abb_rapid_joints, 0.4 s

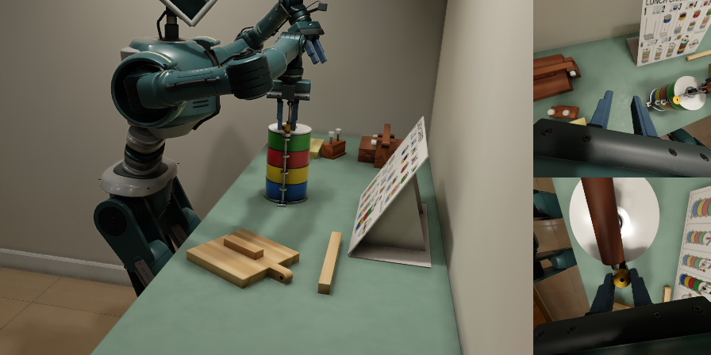R joints 104 25 -84 111 -74 97 -10, 364 -49 227, 0 -1 -100, 99 13 0, 25. L joints 117 79 -75 120 -74 87 18, 399 285 361, 52 -30 -80, -50 -87 0, 30. Torso joints 389. Base. Camera 602 -1523 590, -18 93 -32, 98 20 4
T_ROB_R: MoveAbsJ [104.3,25.4,-84.4,110.8,-73.6,96.6,-10.5], vmax, fine, tool0;
T_ROB_R: g_MoveTo 24.6;
T_ROB_L: MoveAbsJ [116.8,78.7,-75.2,120.4,-73.7,86.8,17.5], vmax, fine, tool0;
T_ROB_L: g_MoveTo 29.7;
Set_torso [388.6];
Set_base [0.0,0.0,0.0];

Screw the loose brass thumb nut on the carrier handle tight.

T_ROB_R: MoveAbsJ [109.0,25.6,-89.4,111.1,-71.2,92.5,40.2], vmax, fine, tool0;
T_ROB_R: g_MoveTo 16.6;
Set_base [0.0,-0.1,0.0];
